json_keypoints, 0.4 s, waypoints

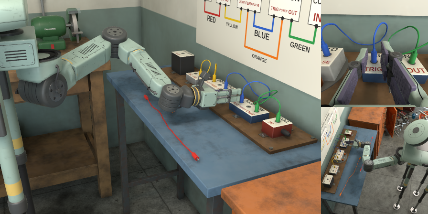R 852 -84 83, 99 8 -11, 9 -100 1, 23. Base. Camera 235 -1085 542, 30 86 -41, 94 -33 -1
{"arm": {"points": [732.6, -94.0, 95.7, 849.7, -62.6, 82.8, 853.4, -105.2, 83.2]}, "base": [0.0, 0.0, 0.000]}

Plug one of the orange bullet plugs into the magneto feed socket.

{"arm": {"points": [678.6, -12.4, 118.7, 798.4, -33.6, 111.5, 783.6, -73.8, 110.2]}, "base": [-0.1, 0.1, 0.000]}
